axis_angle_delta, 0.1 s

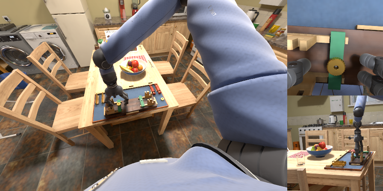R 587 55 93, 1 0 -100, 0 -100 0, 77, tips 0 -51 177, 15 49 179, -15 49 178. Base. Camera 132 -22 670, 63 -16 -76, -25 -97 0

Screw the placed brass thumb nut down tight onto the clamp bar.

position: 0.0 0.0 0.0; gripper: 8.0; thumb: 0.0 -0.1 0.0; index: 0.0 0.2 0.0; middle: 0.0 0.2 0.0
base: 0.0 0.0 0.0
